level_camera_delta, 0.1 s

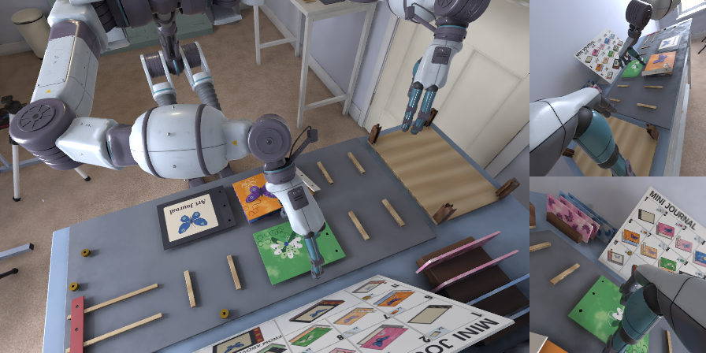R 66 610 292, -1 100 0, 43 0 -90, 90, tips 17 -9 153, 30 52 80, 6 151 151. L 376 507 603, 0 100 0, 34 0 94, 119, tips 22 14 152, 30 -130 154, 6 -130 154. Base. Camera 1449, -2 80 60, 100 3 0

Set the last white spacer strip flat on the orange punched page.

R500502500500500500501t500500500i500500500 L500500500
